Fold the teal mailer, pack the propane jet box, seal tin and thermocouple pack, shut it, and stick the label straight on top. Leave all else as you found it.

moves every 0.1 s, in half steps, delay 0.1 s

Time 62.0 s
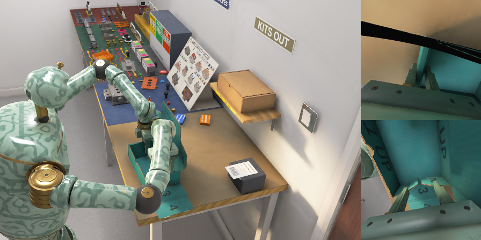C533 R493743521501600501592499540063e482707452 L471754571501600498539498408021e419676617

hold
hold
hold
L501500502496500499500
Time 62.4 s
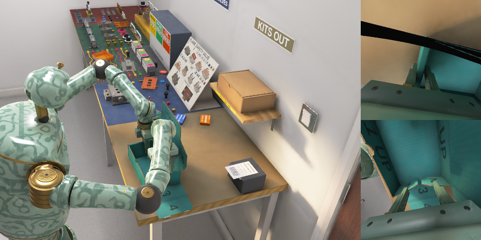C533 R493743521501600501592499540063e483707452 L471754571501600498539497408020e419676617

L501496502487500495500
L501494502485500494500
L502494500487500495500
hold
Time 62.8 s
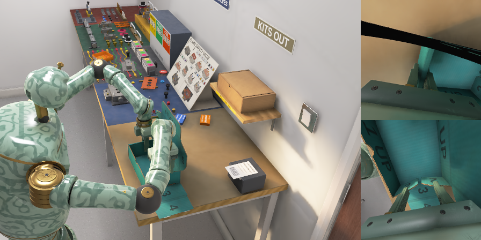C533 R492743522501600501592499540063e483707452 L471754572505599489539488409014e415679622

hold
L503492497500500500500
L503494497507500504500
L503498497511500505500
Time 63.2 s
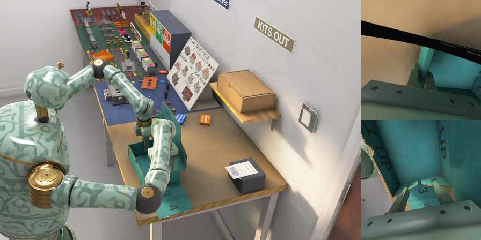C533 R493743521501600501592499540063e482707452 L471753572504600493539492408013e417677620

L501500496513500505500
L501502496509500504500
hold
hold
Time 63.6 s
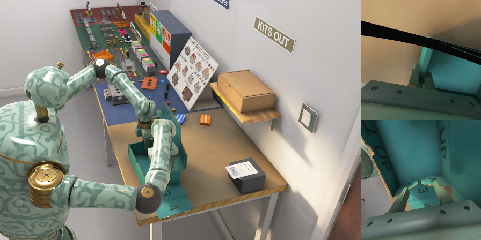C533 R493743521501600500592499540063e483707452 L471753572500600500540500408010e419675616

L503506495500500500497
L503510497
L503512497
L503514497
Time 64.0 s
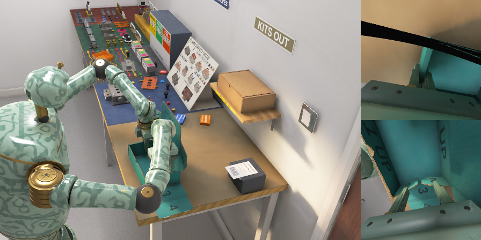C533 R492743522501600500592499540063e483707452 L471753572500600500540500408009e419675616

L501516496
L500522498
L500528498
L500530498
